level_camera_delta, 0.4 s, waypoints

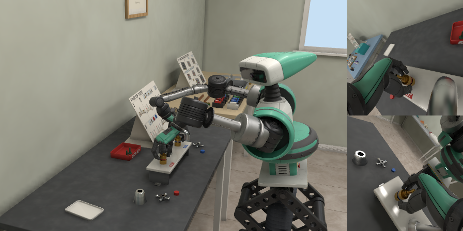R 35 704 1685, 0 100 -1, 99 0 11, 34, tips 15 22 124, 23 71 125, 6 71 125, -10 40 66, -21 39 60. L -31 702 1489, 0 100 2, 89 -1 45, 35, tips 15 -22 125, 24 -71 125, 6 -71 125, -10 -40 66, -22 -39 59. Base. Camera 812, 1 33 94, 100 -2 0

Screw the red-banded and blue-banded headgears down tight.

R501501502501491500499t500500500i501499500m501500500r500500499l500500499 L502501499498490500499t500500500i500500500m500499500r500500500l500500500
